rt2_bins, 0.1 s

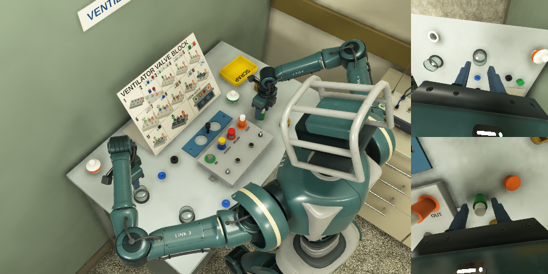R 471 -213 40, 0 0 -100, 26 -97 0, 52. L 444 400 150, 0 1 -100, 99 13 0, 39. Base. Camera -213 564 1299, 47 -33 -82, -59 -81 -1

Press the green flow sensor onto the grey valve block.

0 128 128 126 128 128 128 134 128 128 128 128 128 128 165 128 128 128
